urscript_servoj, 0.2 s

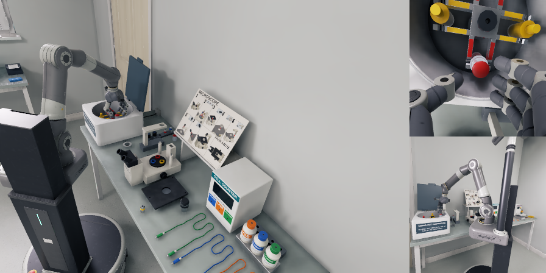R joints -2 15 -13 110 -6 57 7, 574 -70 987, 14 3 -99, 78 -62 9, 43, tips 0 -34 176, 30 32 178, 0 32 178, -30 32 178. Torso joints 699. Base. Camera -810 -751 1844, 83 4 -56, 13 -98 12
servoj([-0.0405, 0.2573, -0.2344, 1.9190, -0.1096, 0.9869, 0.1280])
rq_move(182)
set_thumb([0.000, -0.034, 0.176])
set_index([0.030, 0.032, 0.178])
set_middle([0.000, 0.032, 0.178])
set_ring([-0.030, 0.032, 0.178])
set_torso([0.699])
set_base([0.000, 0.000, 0.0000])

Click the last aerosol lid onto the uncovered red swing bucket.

servoj([0.0092, 0.1951, -0.2789, 1.9122, -0.1531, 1.0882, 0.0936])
